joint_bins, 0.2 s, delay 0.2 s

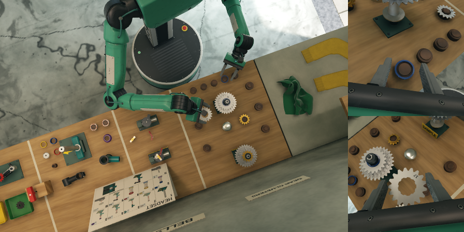R joints 47 32 -40 112 -124 81 7, 623 -100 198, 43 47 -77, 74 -67 0, 72. L joints -2 21 -11 125 -133 71 -28, 491 133 47, 46 -62 -63, -80 -60 0, 54. Torso joints 666. Base. Camera 652 -293 1457, -8 4 -100, 48 88 0

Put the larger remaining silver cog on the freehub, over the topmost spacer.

132 112 119 117 127 127 119 145 128 128 128 128 128 127 127 124 129 128 128 128
